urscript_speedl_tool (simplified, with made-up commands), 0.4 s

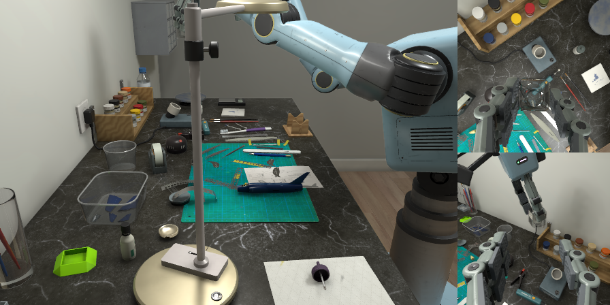R 6 62 1254, -82 23 -52, -55 -6 84, 59. L -129 100 1175, -27 94 21, 59 -1 81, 35. Camera 437, 0 40 92, 100 0 0

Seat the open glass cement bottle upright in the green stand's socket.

right: speedl(in_tool([-0.001, 0.000, -0.001, 0.00, 0.00, 0.00]), a=5)
right: rq_move(110)
left: speedl(in_tool([0.000, 0.000, 0.000, 0.00, 0.00, 0.00]), a=5)
left: rq_move(255)
